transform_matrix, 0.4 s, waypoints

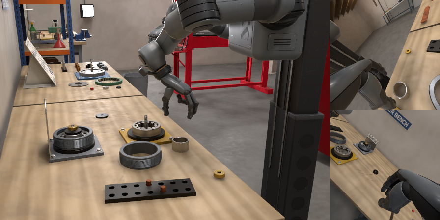R 356 -467 267, 0 -1 -100, 95 33 0, 17, tips 17 30 124, 25 63 125, 6 63 125, -13 40 67. L 359 69 131, -1 0 -100, 90 -43 0, 67, tips 17 -5 124, 27 -88 125, 6 -89 125, -13 -41 66. Camera 575 1158 492, -15 -94 -30, -99 15 0
right matrix: -0.325 0.946 0.003 0.356 0.946 0.325 -0.007 -0.467 -0.008 0.000 -1.000 0.267; gripper: 0.017; thumb: 0.017 0.030 0.124; index: 0.025 0.063 0.125; middle: 0.006 0.063 0.125; ring: -0.013 0.040 0.067
left matrix: 0.435 0.900 -0.006 0.359 0.901 -0.435 -0.002 0.069 -0.005 -0.005 -1.000 0.131; gripper: 0.067; thumb: 0.017 -0.005 0.124; index: 0.027 -0.088 0.125; middle: 0.006 -0.089 0.125; ring: -0.013 -0.041 0.066

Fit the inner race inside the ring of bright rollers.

right matrix: -0.325 0.946 0.002 0.356 0.946 0.325 -0.007 -0.467 -0.008 -0.001 -1.000 0.267; thumb: 0.018 0.030 0.124
left matrix: 0.328 0.945 -0.003 0.351 0.945 -0.328 -0.003 0.083 -0.004 -0.002 -1.000 0.082; gripper: 0.069; thumb: 0.017 -0.004 0.124; index: 0.027 -0.090 0.125; middle: 0.006 -0.090 0.125; ring: -0.013 -0.041 0.067
